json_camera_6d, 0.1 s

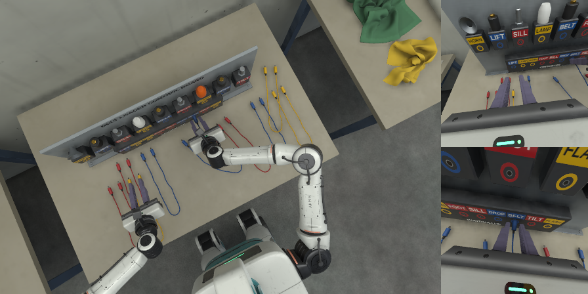R -97 -103 1211, -33 -54 78, 89 -45 6, 26. L -305 137 1065, -36 -62 70, 89 -46 5, 26. Base. Camera 1284, 0 -12 -99
{"right": {"position": [-0.097, -0.103, 1.211], "rotation": [-0.321, -0.711, -0.626, 0.889, -0.455, 0.060], "gripper": 0.026}, "left": {"position": [-0.305, 0.137, 1.065], "rotation": [-0.287, -0.639, -0.714, 0.888, -0.458, 0.053], "gripper": 0.026}, "base": [0.000, 0.000, 0.000]}

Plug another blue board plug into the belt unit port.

{"right": {"position": [-0.095, -0.077, 1.192], "rotation": [-0.338, -0.702, -0.627, 0.876, -0.478, 0.063], "gripper": 0.026}, "left": {"position": [-0.331, 0.148, 1.082], "rotation": [-0.301, -0.663, -0.686, 0.887, -0.458, 0.053], "gripper": 0.026}, "base": [0.000, 0.000, 0.000]}
